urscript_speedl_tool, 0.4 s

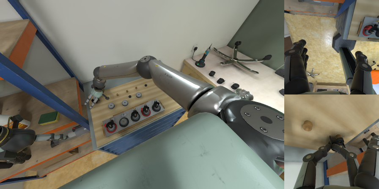R -361 644 429, -42 90 8, -44 -12 -89, 0, tips 0 -10 145, 23 100 131, 0 7 147, -23 100 131. L -407 444 55, 0 100 0, 90 0 43, 126, tips 0 76 145, 23 -74 147, 0 -74 147, -23 -74 147. Base. Camera 1549, 0 81 58, 100 0 0

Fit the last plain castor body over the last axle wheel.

speedl(in_tool([-0.005, 0.000, -0.011, 0.00, 0.00, 0.00]), a=5) # right
rq_move(255) # right
set_thumb([0.000, 0.054, -0.038]) # right
set_index([0.000, -0.025, 0.019]) # right
set_middle([0.000, -0.088, -0.067]) # right
set_ring([0.000, -0.025, 0.019]) # right
speedl(in_tool([0.000, 0.000, 0.000, 0.00, 0.00, 0.00]), a=5) # left
rq_move(0) # left
set_thumb([0.000, 0.000, 0.000]) # left
set_index([0.000, 0.000, 0.000]) # left
set_middle([0.000, 0.000, 0.000]) # left
set_ring([0.000, 0.000, 0.000]) # left
set_base([0.000, 0.000, 0.000])
